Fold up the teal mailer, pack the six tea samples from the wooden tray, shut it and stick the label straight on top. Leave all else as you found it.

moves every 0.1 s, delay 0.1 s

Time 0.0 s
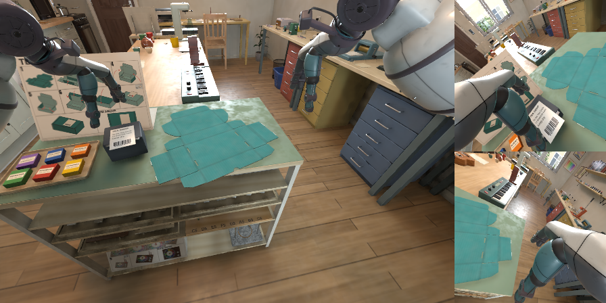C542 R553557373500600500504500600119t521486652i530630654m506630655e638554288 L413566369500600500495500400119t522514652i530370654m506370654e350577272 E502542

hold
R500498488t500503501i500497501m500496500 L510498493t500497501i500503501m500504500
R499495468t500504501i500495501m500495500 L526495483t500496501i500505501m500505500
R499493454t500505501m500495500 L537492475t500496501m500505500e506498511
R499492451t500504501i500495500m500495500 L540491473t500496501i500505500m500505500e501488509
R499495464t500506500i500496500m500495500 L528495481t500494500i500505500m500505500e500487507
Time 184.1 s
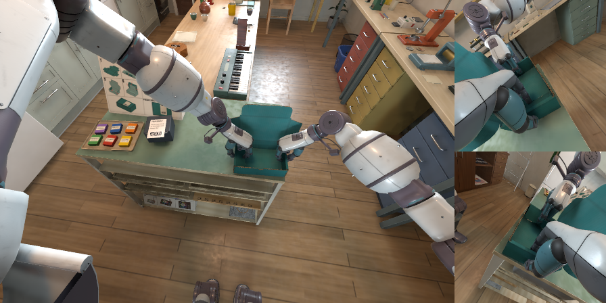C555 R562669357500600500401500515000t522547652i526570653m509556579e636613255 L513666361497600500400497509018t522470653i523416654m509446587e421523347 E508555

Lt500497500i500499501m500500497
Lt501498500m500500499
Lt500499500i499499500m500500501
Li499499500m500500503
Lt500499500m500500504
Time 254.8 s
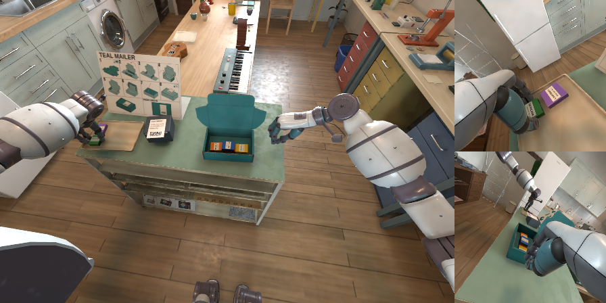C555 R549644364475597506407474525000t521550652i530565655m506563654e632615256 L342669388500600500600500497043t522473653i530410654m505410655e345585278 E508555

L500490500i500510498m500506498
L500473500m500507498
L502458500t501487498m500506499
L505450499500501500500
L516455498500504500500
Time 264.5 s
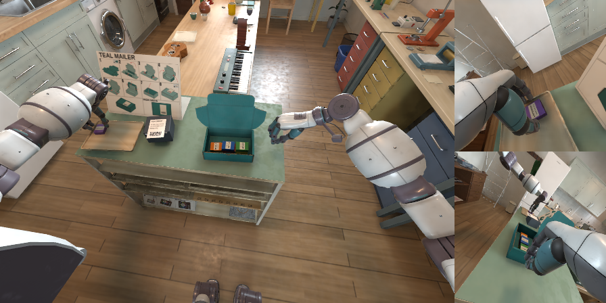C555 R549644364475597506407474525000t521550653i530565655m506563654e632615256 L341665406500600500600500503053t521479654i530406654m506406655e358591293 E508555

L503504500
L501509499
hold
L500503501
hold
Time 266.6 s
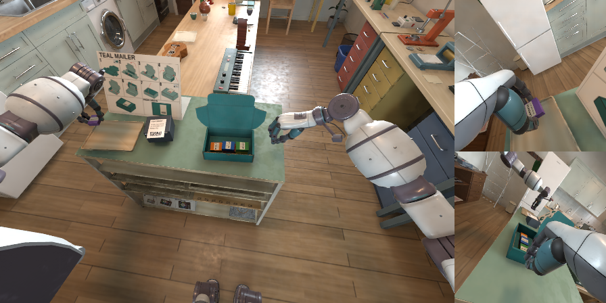C555 R549644364475597506407474525000t521551653i530565655m506563654e632615256 L343650406499600501600501502041t522473653i530411655m505412655e354585292 E508555

L545485488499515499500
L554495485499518500500
L558501483499520500500e492497488
L558501483499520499500e493496490
L559501483499519498500e496499493
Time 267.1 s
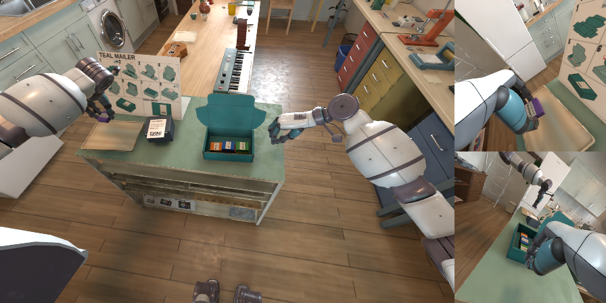C555 R549644364475596506407474525000t521551653i530565655m506563654e632615256 L367641399499600500597502474041t522473653i530411655m505412655e348582285 E508555

Rt501502500 L559502483499519498500e498502495
L558501484499520499500e500503497
L558501484499520499500e501504499
Rt501502499 L559501483500520499500e503506502
L559502483500519499500e505508503
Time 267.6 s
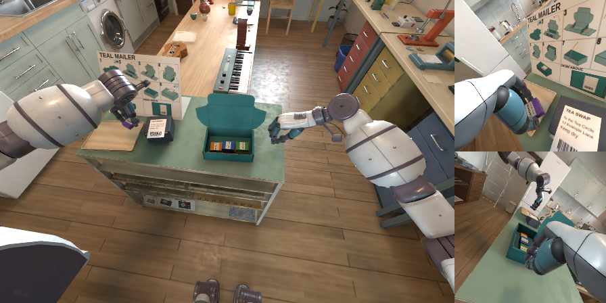C555 R549644364475597506407474525000t521551653i530565655m506563654e632615256 L398641390499600500581501441041t522473653i530411655m505412655e347583283 E508555

L559501483499519499500e507509505
L558500484499520499500
L558503483499520499500
L558502484500519499500
L558502486500519499500e515513513
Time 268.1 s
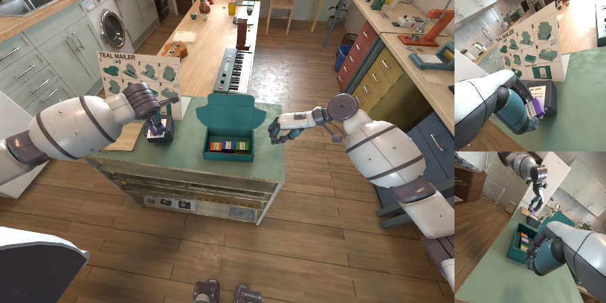C555 R549644364475597506407474525000t521550653i530565655m506563654e632615256 L429642380499600500554501416041t522473653i530411655m505412655e352589286 E508555

L558503488499520499500e518513516
L559505492499520499500e521515517
L559507496500519499500e525517518
L559509500500519499500e528517520
L558510503500519499500e529516520
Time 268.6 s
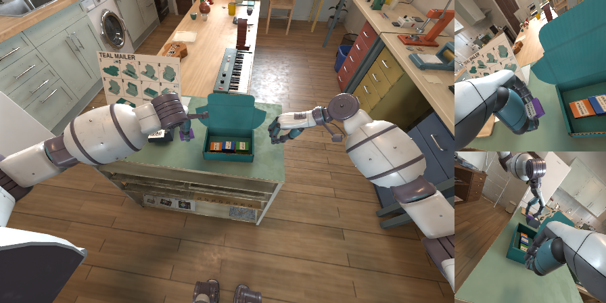C555 R549644364475597506407474525000t521550653i530565655m506563654e632615256 L461644374499600500520500402041t522473653i530411655m505412655e363597295 E508555

L551513504500517499500e527514517
L542516504500514499500t500486498m501505498e523512512
L525527502500509499500e514512503
L510535501e507513495
L502533501e503512492
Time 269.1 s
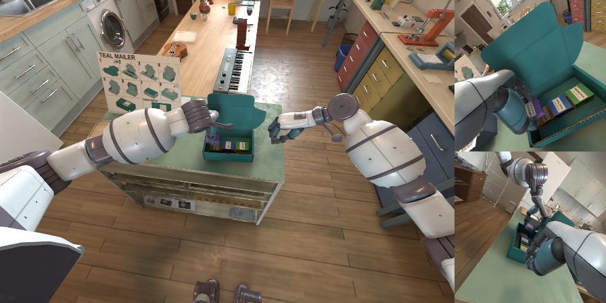C555 R549644364475597506407474525000t521550653i530565655m506563654e632615256 L485652376499600500492500400041t521473653i530412655m506412655e377605303 E508555

L500524501e501508494
L502515501
L505509499
L504502500
hold
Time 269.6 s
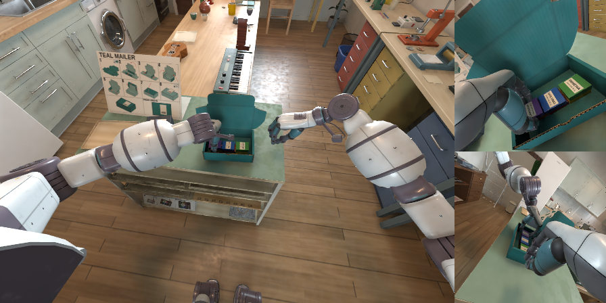C555 R549644364475597506407474525000t521550653i530565655m506563654e632615256 L488664376500600500492500400041t521473653i530412655m506412654e379609301 E508555

hold
L500500500
hold
Lt500492499i500505499m500503499
Lt500501500i500501500m500501500
Li500499500m500499500
hold
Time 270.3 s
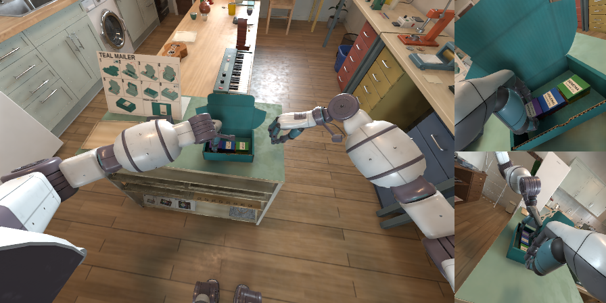C555 R549644364475597506407474525000t521550653i530565655m506563654e632615256 L488664376500600500492500400043t521475654i530412655m506412655e379609301 E508555

Lt500500499i500498500m500498500
Lt500501500
Lt500505500i500494500m500495500
Lt500504500i500496500
Lt500502500
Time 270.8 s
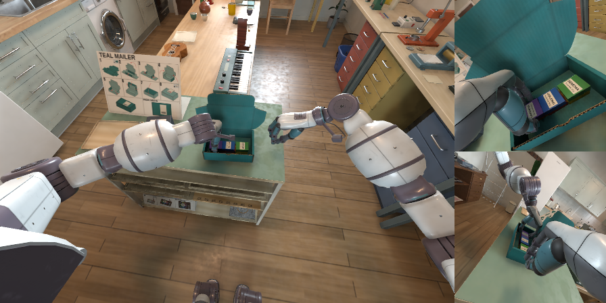C555 R549644364475597506407474525000t521550653i530565655m506563654e632615256 L488664376500600500492500400050t521478653i530407655m506408655e379609301 E508555

hold
L500495500t501499500
L500486500
L500484500
L500492500
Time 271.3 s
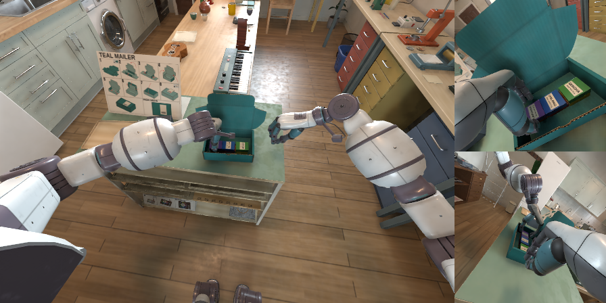C555 R549644364475597506407474525000t521550653i530565655m506563654e632615256 L488660376500600500492500400053t521479653i530406655m506406655e379609301 E508555

L500499500
hold
hold
L499485499501502500500t500496500i500505500m500504500
L496471498502504499500t500495500i500506500m500505500
L487470498504512495500t500495500i500506500m500505500
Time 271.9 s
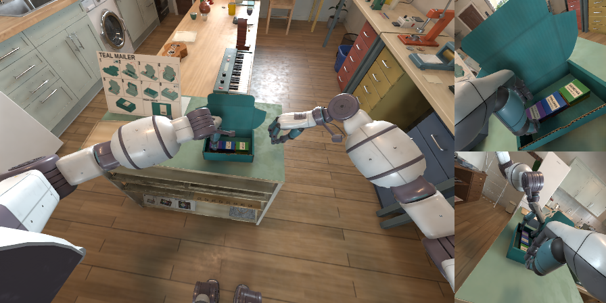C555 R549644364475597506407474525000t521550653i530565655m506563654e632615256 L488657376500600500491500400051t521478653i530406655m506406655e378607302 E508555

R498500500 L478481498507521492500t500496500i500507500m500505500e452468477
R487501502500500499500 L472490499509526491500t500496500i500507500m500505500e446462469
R475502505499499497500 L471496499509528490500t500496500i500507500m500505500
R466503509499499496500 L471499500509529489500t500496500i500507500m500505500
R462504510499499495500 L473500500509527489500t500496500i500507500m500505500
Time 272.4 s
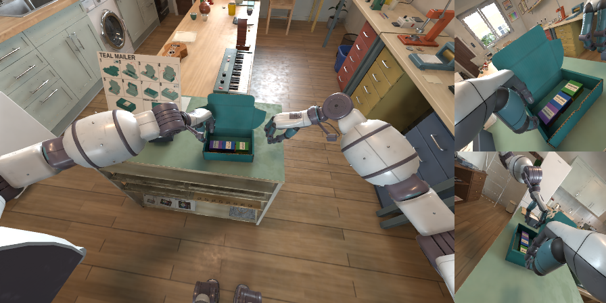C555 R544645365476597506406475524000t521550653i530565655m506563654e630616260 L478647376514598511456516412035t522471653i530418655m506415655e357591292 E508555

R470502508499500496500 L480499501507519491500t500496500i500507500m500505500
R482500505500500498500 L487499502504511494500t500495500i500507500m500505500
R489501502500500499500 L492500501502508496500t500495500i500507500m500505500
R490501502500500499500 L493499500502507497500t500495500i500507500m500505500
R489500502500500499500 L493500500502507497500t500495500i500507499m500505500
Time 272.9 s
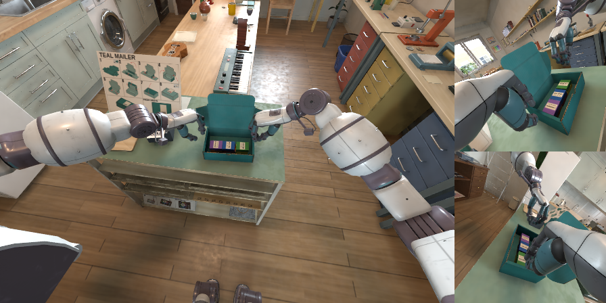C555 R531646368482598504405481524000t521550653i530565655m506563654e622618269 L469647376530594514433532433020t522465653i530428655m506422655e346576285 E508555

R488501503500499499500 L492501501502507497500t500495500i500506499m500505500
R488501503500499499500 L491501501502507498500t499495500m500506500
R488501503500500498500 L492500501502507498500t499495500m500506500
R488501502 L492500501502508497500t500495500m500506500
R487501503500500499500 L492500501503508497500t500494500m500505500
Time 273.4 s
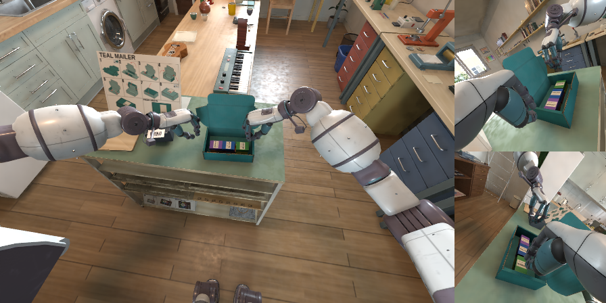C555 R524646370484599504404484523000t521550653i530565655m506563654e618618273 L466647376536592514426538444004t521458653i530436654m506430655e344569286 E508555

R486501503499499498500 L491501501503509497500t500494500
R486500504 L492500501503509497500t500494500
R486501504500500499500 L492500501503509497500t500495498i500503499m500502499
R485502503500500498500 L492500501503509497500t502484494i499510496m500506497
R477504505500500497500 L487501505505515495500t501488496i499509497m500504498
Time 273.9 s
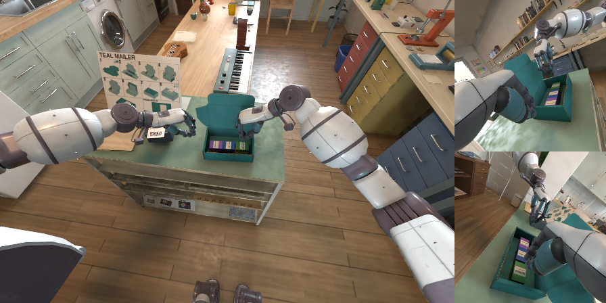C555 R517647372487599502403487523000t521550653i530565655m506563654e613619278 L462646377544589512421545459000t521451654i530435655m506435655e344578281 E508555

R467507508499499496500 L480501511507523491500t501494498i500505498m500501499e516529506
R470515507 L481502526507524488500t501499500i501502500m500498501
R480520506500500498500 L488502543505521486500
R492525503500500499500 L498503550502517488500i500502499
R500524501 L506502552501512490500e559521556
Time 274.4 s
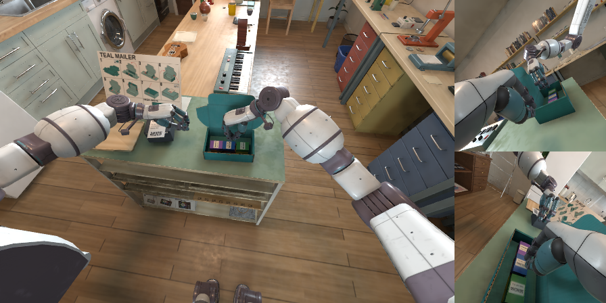C555 R505653375493600501403493522000t521550653i530565655m506563654e604620285 L454646387563578504422563494000t521450653i530435655m506437654e357594288 E508555

R502521499 L515500543500508492500e556515548
R500516498 L523500528499505495500e547515533
R499511499 L531500512499503498500
R499509500 L537498501
R500510499t502515495i499490496m501495498e501500499 L527498492
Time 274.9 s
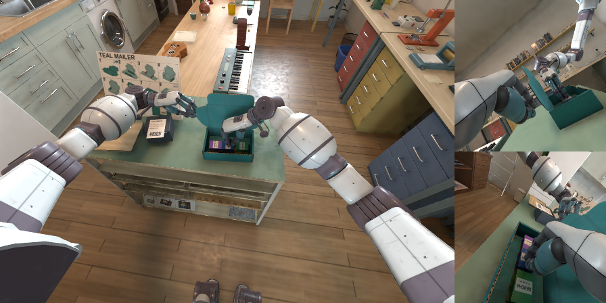C555 R503662375493600501403492522000t521551652i530565655m506563654e601623283 L463645405574567494433574505000t521450653i530435654m506437654e383604309 E508555

Rt503527489i499482492m501491496 L507499486
R499510500t505531485i499478489m501490494 L493500482
Ri498479490 L491501479e477500481
Rt504527486i497481490 L495503479
Ri501480490 L499504481
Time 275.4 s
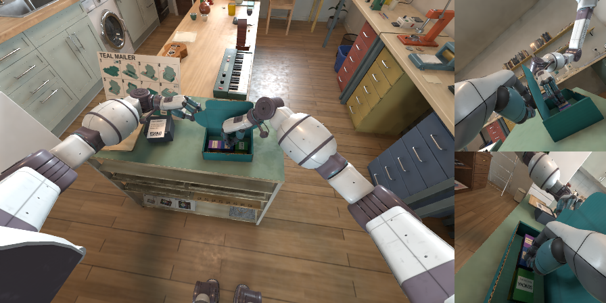C555 R503663375493600501403493522000t519555651i528564654m506561653e602622284 L468645397573568494432573505000t521450653i530435655m506437654e377606303 E508555

Ri504479490 L503505483
L506505484500501500500
L508505485
Rt507529487i502478490 L510505485i500501500
L512504486t500498499e495501493
